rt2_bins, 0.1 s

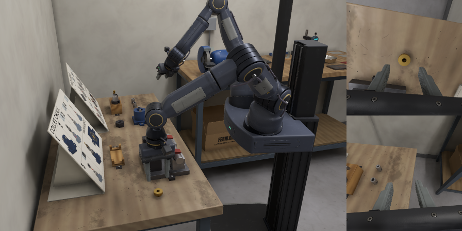R 473 -359 1046, 31 -66 -68, -91 -42 0, 42. L 511 425 933, -1 0 -100, 96 27 -1, 55. Base. Camera 510 1313 1542, -5 -91 -40, -100 6 0

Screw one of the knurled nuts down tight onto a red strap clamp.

0 128 128 128 128 128 128 158 128 128 118 128 128 128 129 128 128 128
